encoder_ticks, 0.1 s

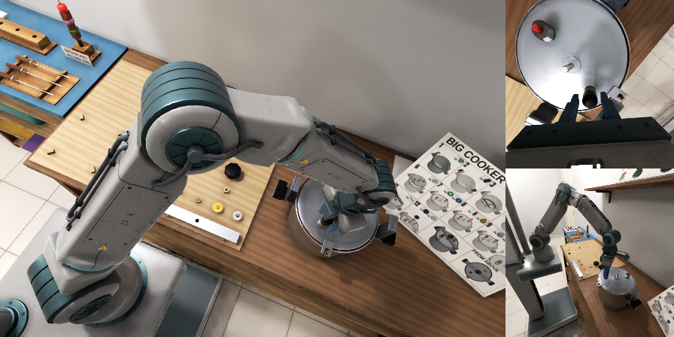R joints 31 35 -28 97 20 54 -15, 386 -417 975, 0 0 -100, -79 -61 0, 40. Torso joints 532. Base. Camera 100 -247 1626, 46 7 -88, 36 -93 11
2406,2441,1724,3146,2270,2662,1877,40,532,0,0,2048

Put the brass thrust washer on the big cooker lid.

2404,2436,1722,3143,2267,2671,1879,40,532,0,0,2048
